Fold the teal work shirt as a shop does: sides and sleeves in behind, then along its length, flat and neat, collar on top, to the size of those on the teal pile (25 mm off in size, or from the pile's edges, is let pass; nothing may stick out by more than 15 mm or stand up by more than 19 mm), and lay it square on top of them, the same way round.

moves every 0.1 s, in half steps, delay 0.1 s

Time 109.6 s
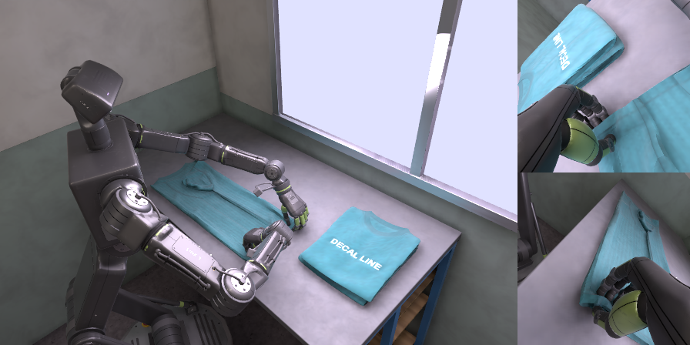C538 R478761474493599508432490573015t516535622i521564624m504565624r487563622l472566610e471696390 L513761507495600505432493573016t516466622i521436624m504434624r488436622l472434609e431692547

Ri500497500l500498500 L494498503m500503500r500503500
R494502503t500503500i500497500r500498500l500498500 L494500505i500503500r500503500l501503500
R494502503t500503499i500496499m500498500r500498500l500498500 Lt500497500m500502500
R494502503t500503499r500498500l500498500 L494498503i500502500
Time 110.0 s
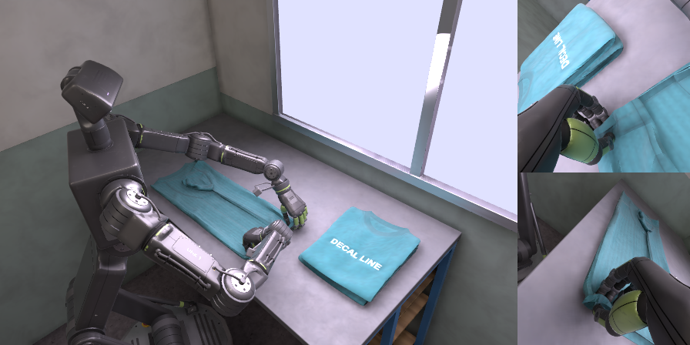C538 R478761475493599508432490573010t516537622i521561624m504563624r487561622l472563609e471696390 L512761508495600505432493573010t516463622i521439624m504437624r488440622l472438609e431692548

R494502503t500503499m500498500r500498500 L494498503t500497500i500503500m500502500r500502500l500502500
R494500503i500498500 L494500505t500497499i500503499m500502499r500502500l500502500
R494500503l500499500 Lt500497499i500504499m500503499r500503500l500502500
R494502503i500498500 L494500505t500497499m500503500l500502500
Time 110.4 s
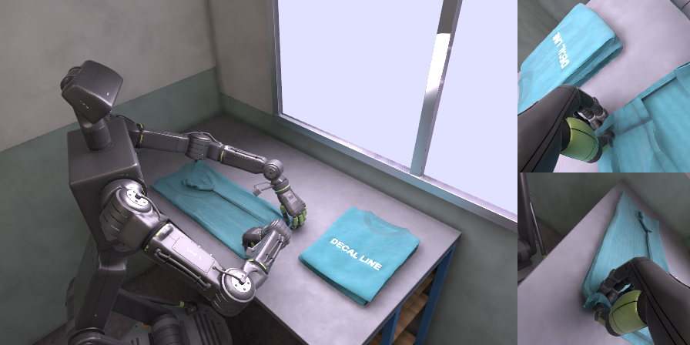C538 R477761475493599508432490573008t516538622i521560624m504561624r487559622l472561609e471696390 L512761508495600505432493573006t517461622i521441624m504439624r488442622l473440609e430692549

R494502503t500503499m500499501r500499500l500499500 Lm500502500
R492502503 L494498505
Rt500504499i500498500l500499500 Ll500501500
R494502503r500499500 L494500503
